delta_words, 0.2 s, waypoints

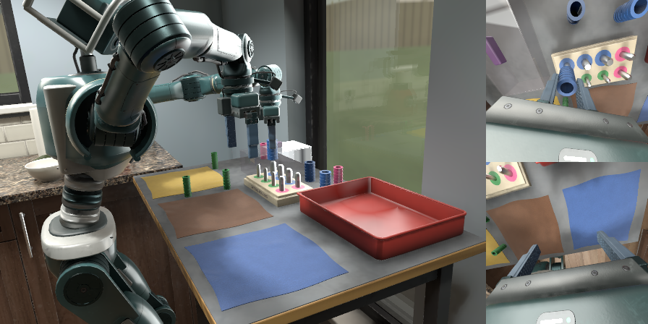R -15 198 836, 0 100 0, 40 0 -92, 110. L 75 273 1177, 1 100 0, -3 0 -100, 33. Base. Camera 406, -2 27 96, 100 6 0

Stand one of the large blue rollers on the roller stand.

L down 4 away 1 close 3 B500500500
